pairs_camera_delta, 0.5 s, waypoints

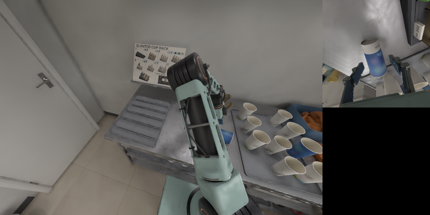R 390 134 722, 35 79 51, 54 -61 58, 89. Base. Head 17 47. Camera 1570, 0 -68 -73

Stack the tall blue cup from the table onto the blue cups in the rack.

position x=-44 y=+14 z=+56 rotation rx=-11.7 ry=+13.7 rz=-12.6 | base forward=-1 left=+0 turn_left=+0.0
